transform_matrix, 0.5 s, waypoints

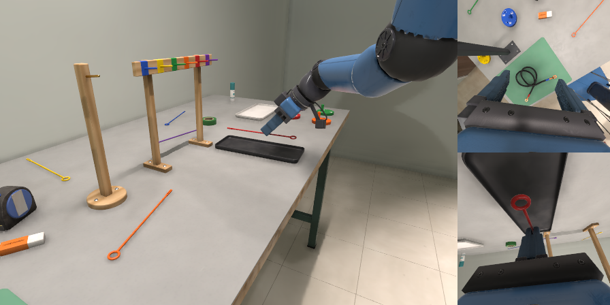R 223 -696 70, 59 -30 -75, 44 90 0, 2. L 608 -72 289, 19 -13 -97, -96 -21 -16, 94. Base. Camera 342 81 327, -1 -92 -39, -100 1 0
right matrix: -0.672 0.445 0.593 0.223 0.331 0.896 -0.297 -0.696 -0.663 -0.003 -0.749 0.070; gripper: 0.002
left matrix: 0.188 -0.964 0.190 0.608 -0.968 -0.214 -0.128 -0.072 0.164 -0.160 -0.973 0.289; gripper: 0.094
base: 0.000 0.000 0.000

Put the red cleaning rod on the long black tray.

right matrix: -0.684 0.449 0.574 0.222 0.340 0.894 -0.294 -0.693 -0.645 -0.006 -0.764 0.026; gripper: 0.000
left matrix: 0.188 -0.964 0.190 0.609 -0.968 -0.214 -0.128 -0.072 0.164 -0.160 -0.973 0.289
